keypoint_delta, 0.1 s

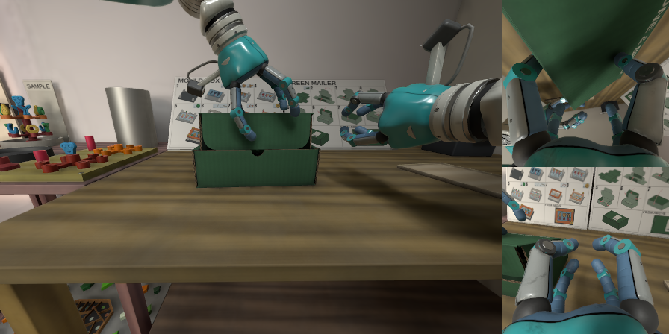R 191 10 318, -23 9 97, 70 70 11, 30, tips 0 -22 123, 22 0 123, 0 22 123, -22 0 123. L 33 5 324, 49 86 15, -65 24 72, 96, tips 0 54 123, 56 0 123, 0 -55 123, -55 0 123. Base. Head 0 17. Camera 125, 0 30 96, 100 0 0

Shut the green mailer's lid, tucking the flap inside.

R500500501500501500500501500t500499500i500500500m500500500r500500500 L499515490497496512503501504t500502500i496500500m500500500r499500500 B500500500
